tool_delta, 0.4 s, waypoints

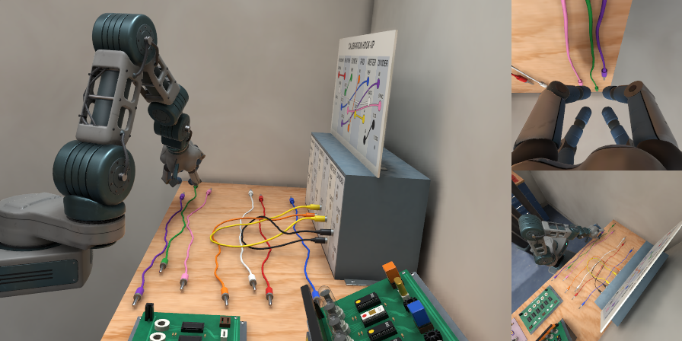R -183 352 1379, 4 66 75, -69 -53 50, 34, tips 0 -27 158, 27 0 158, 0 26 157, -27 0 158. Base. Camera 447, 1 23 97, 100 -6 0

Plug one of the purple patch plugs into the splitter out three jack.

R513511556495504495501t500500500i500500500m500501500r499500500 B500500500
